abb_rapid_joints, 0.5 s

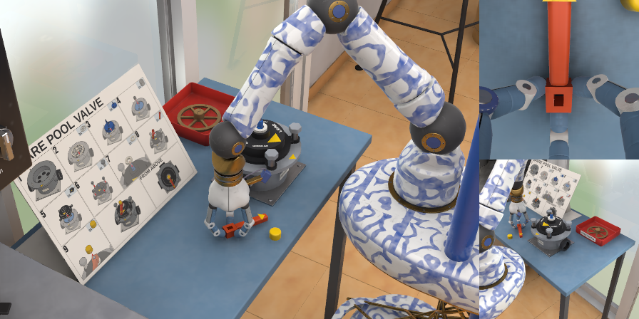R joints -9 39 36 110 -35 42 -53, 405 264 18, 0 -1 -100, -49 87 -1, 24, tips 0 -21 147, 17 10 147, -17 10 147. Torso joints 491. Base. Camera -188 1262 1195, 38 -66 -64, -87 -49 0
MoveAbsJ [-9.3,39.5,36.1,110.5,-34.6,41.8,-53.0], vmax, fine, tool0;
g_MoveTo 24.4;
Set_thumb [0.0,-20.9,146.7];
Set_index [17.3,10.3,147.1];
Set_middle [-17.0,9.7,146.9];
Set_torso [491.3];
Set_base [0.0,0.0,0.0];

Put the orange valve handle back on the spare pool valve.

MoveAbsJ [-4.4,33.3,42.0,109.4,-29.6,48.9,-54.6], vmax, fine, tool0;
g_MoveTo 6.9;
Set_thumb [0.0,-9.9,141.7];
Set_index [3.3,1.3,139.1];
Set_middle [-4.4,1.8,139.7];
Set_base [-0.2,-0.1,0.0];
